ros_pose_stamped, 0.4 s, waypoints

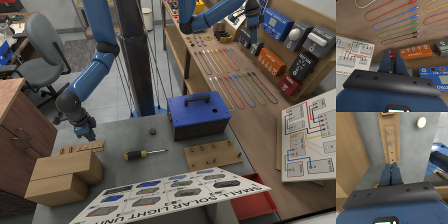R 289 -459 90, 0 -1 -100, -94 33 0, 8. L 395 433 316, 31 21 -93, -57 82 0, 16. Base. Camera 811 -401 726, -53 37 -76, 58 81 -1
right_pose: {position: {x: 0.2886, y: -0.4586, z: 0.0902}, orientation: {x: 0.577, y: -0.817, z: 0.004, w: 0.002}}
right_gripper: {position: 0.0076}
left_pose: {position: {x: 0.3950, y: 0.4333, z: 0.3161}, orientation: {x: -0.295, y: 0.936, z: 0.056, w: 0.183}}
left_gripper: {position: 0.0156}
base: {forward: 0.0000, left: 0.0000, turn_left: 0.000}

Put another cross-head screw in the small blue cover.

right_pose: {position: {x: 0.3445, y: -0.3458, z: 0.1424}, orientation: {x: 0.747, y: -0.665, z: -0.001, w: 0.001}}
right_gripper: {position: 0.0000}
left_pose: {position: {x: 0.3950, y: 0.4336, z: 0.3160}, orientation: {x: -0.295, y: 0.936, z: 0.056, w: 0.183}}
base: {forward: -0.0001, left: -0.0001, turn_left: 0.000}
